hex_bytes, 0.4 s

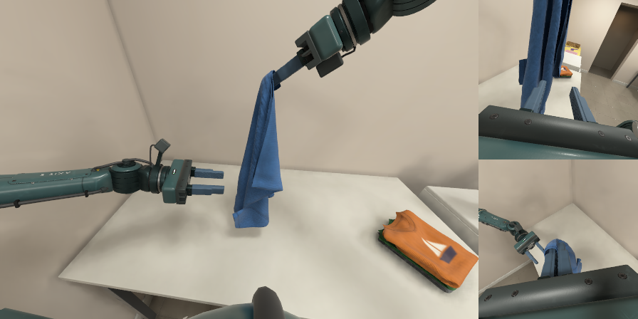R 70 56 361, -69 62 38, 49 1 87, 3. L -51 278 298, 98 17 10, 10 0 -99, 44. Base. Head 8 35. Camera 1440, 0 57 82, 100 0 0

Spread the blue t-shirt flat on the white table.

800800800800800800FBD8027F39B48008008009F9800800800800800
